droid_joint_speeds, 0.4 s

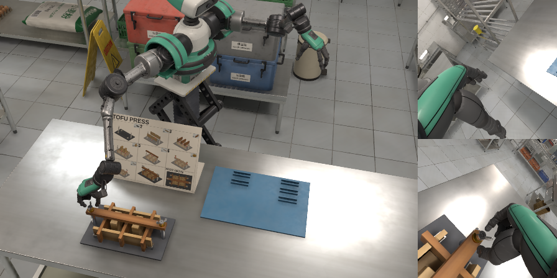R joints 53 100 -89 59 78 -71 111, 115 -824 930, 0 1 -100, -79 -61 0, 19, tips 14 24 124, 15 71 126, 7 44 71, -10 40 65, -22 40 57. L joints 90 20 -48 82 49 -105 42, 574 90 1274, 0 0 -100, -100 0 0, 96, tips 15 12 123, 21 -106 124, 4 -106 125, -13 -107 122, -28 -104 102. Torso joints 332. Base. Camera 1112 -1460 2330, -41 60 -69, 82 57 1

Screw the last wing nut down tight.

[-0.03, 0.21, 0.07, 0.56, -0.20, 0.03, 0.15, 0.72, 0.002, -0.011, 0.000, 0.001, 0.011, 0.000, -0.001, 0.000, 0.006, 0.000, 0.000, 0.000, 0.002, -0.003, 0.004, 0.00, -0.01, 0.00, -0.02, 0.00, 0.01, 0.00, 0.00, 0.000, 0.000, 0.000, 0.000, 0.000, 0.000, 0.000, 0.000, 0.000, 0.000, 0.000, 0.000, 0.000, 0.000, 0.000, 0.000, 0.000, 0.000, 0.000]
